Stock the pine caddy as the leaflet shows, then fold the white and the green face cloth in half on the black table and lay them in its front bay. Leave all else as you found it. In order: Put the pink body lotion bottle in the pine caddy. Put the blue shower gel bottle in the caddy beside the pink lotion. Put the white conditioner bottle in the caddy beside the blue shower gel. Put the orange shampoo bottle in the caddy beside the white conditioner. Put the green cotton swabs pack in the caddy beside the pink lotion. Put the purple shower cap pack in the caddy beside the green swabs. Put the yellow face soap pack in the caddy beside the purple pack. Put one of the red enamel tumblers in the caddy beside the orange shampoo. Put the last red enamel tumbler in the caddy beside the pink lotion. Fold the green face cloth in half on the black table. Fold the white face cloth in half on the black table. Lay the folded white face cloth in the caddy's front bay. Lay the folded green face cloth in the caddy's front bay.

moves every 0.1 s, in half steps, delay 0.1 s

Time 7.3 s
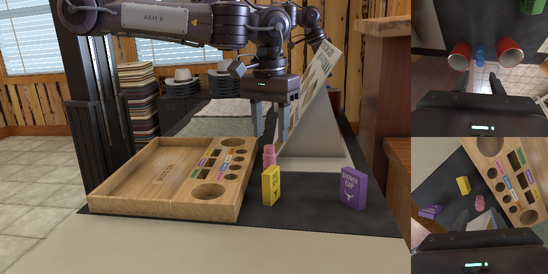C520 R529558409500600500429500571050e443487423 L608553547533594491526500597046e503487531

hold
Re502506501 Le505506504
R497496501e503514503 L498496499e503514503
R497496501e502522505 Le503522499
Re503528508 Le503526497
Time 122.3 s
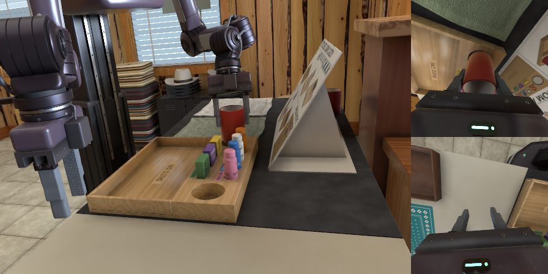C520 R448555351500600500500500600050e416515435 L513563452500594466600500500064e490512549

L497508501
L497508501
L499506502
L499504502
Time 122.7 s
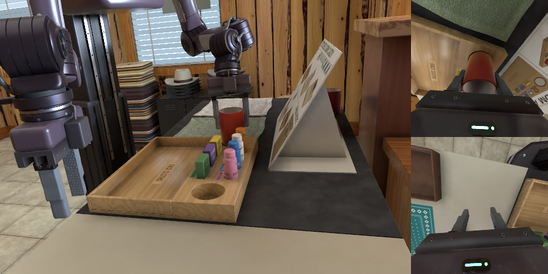C520 R448555351500600500500500600050e416515435 L513564452500594466600500500064e491511550

L499506502
L499506502
L499504502
hold
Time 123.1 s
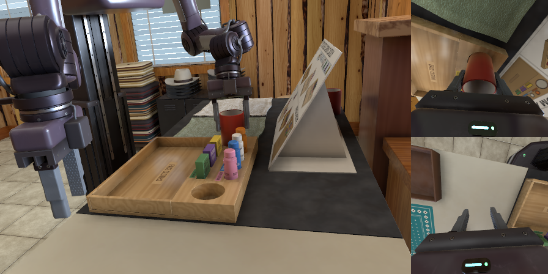C520 R448555351500600500500500600050e416515435 L513566451500594465600500500064e491511550

hold
hold
L499506502
L499514502
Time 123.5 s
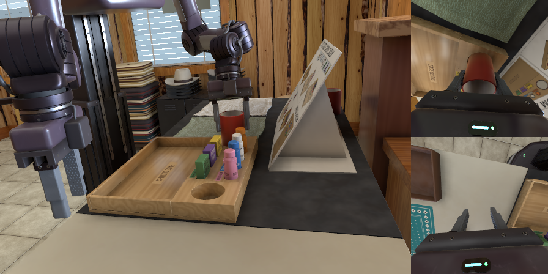C520 R448555351500600500500500600050e416515435 L513567451500594466600500500064e491511551

L499518502
L499518504
L499518504
L499514502
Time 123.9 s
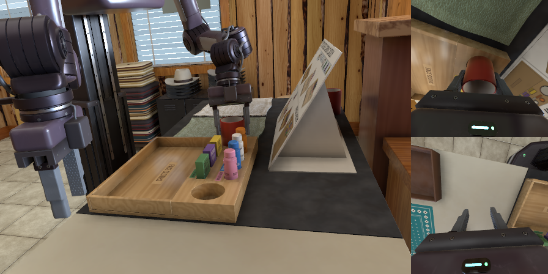C520 R448555351500600500500500600050e416515435 L513570451500594465600500500064e492510552

L499508502
hold
hold
L499500502500500500516
hold
